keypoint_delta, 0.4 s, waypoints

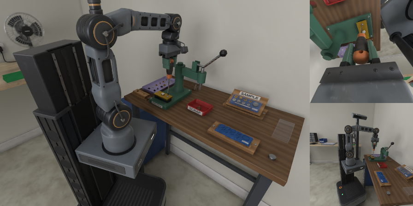R 67 271 782, 0 100 1, -74 0 -68, 33. Base. Camera 1345, -1 53 85, 100 1 0

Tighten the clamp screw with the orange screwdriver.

R500500502459500485541500516 B500500500
